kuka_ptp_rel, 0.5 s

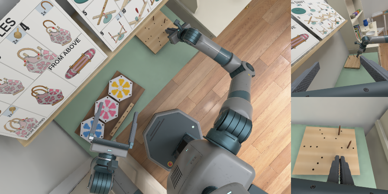R joints -11 46 17 113 -145 74 24, 521 -598 68, 55 -19 -81, -32 -95 0, 4. L joints 47 1 -16 143 -120 101 -3, 465 -63 479, 35 -89 -29, -92 -27 -27, 128. Torso joints 800. Camera 382 -136 1201, 3 -4 -100, -84 -54 -1

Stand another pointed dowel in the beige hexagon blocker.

R: PTP_REL {A1 -0.13, A2 -0.69, A3 -0.57, A4 -1.11, A5 -0.68, A6 -1.36, A7 -0.50}
R: GRIP(0.0)
